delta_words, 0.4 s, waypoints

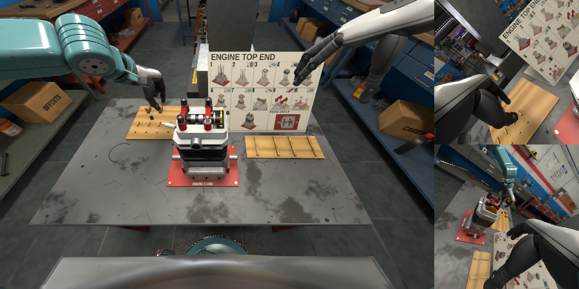R 217 164 250, 0 100 0, -86 0 50, 96, tips 16 -12 123, 21 105 124, 4 106 126. L -183 303 376, 1 100 -1, -21 0 -98, 11, tips 15 -28 124, 15 -66 125, 6 -43 74. Base. Head 0 55. Camera 494, 0 82 57, 100 0 0

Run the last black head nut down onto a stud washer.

R right 0 close 1t500500501i500501500m500500500 L left 67 down 77 away 61 ccw 28 open 1t501500500i499500500m500499500 B500500500 E499500
